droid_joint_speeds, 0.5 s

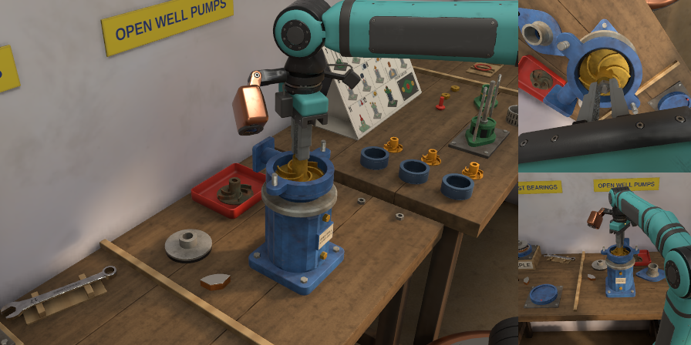R joints 6 -13 107 0 85 -42, 524 -48 1006, 0 0 -100, -59 81 0, 16. Camera 348 779 1480, 25 -81 -53, -96 -29 -1

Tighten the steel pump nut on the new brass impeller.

[0.00, 0.00, 0.00, 0.00, 0.00, 2.01, 1.00]
